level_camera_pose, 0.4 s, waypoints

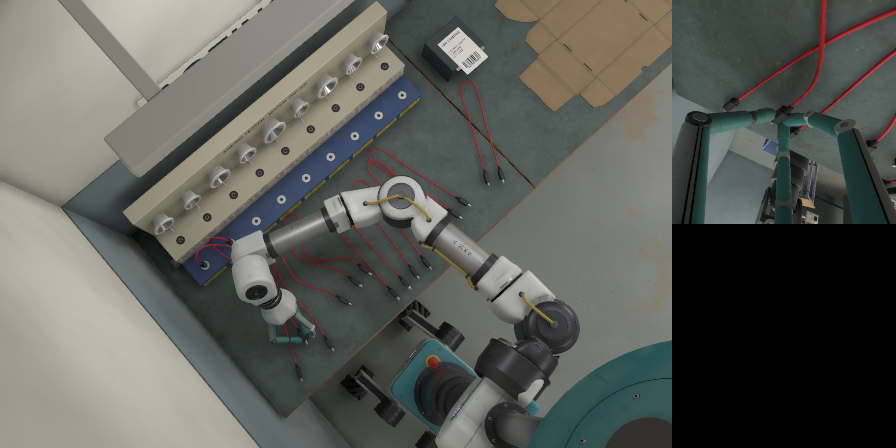R -83 1492 -8, 34 85 -40, 76 1 65, 4, tips 0 -17 197, 2 3 199, -4 2 200. Base. Camera 1525, 0 98 18, 100 0 0
R479873248534585460576501565004t500500500i500500500m500500500 B500500500

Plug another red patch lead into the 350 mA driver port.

R479878247534585459576501565038t500523492i469480481m537480477
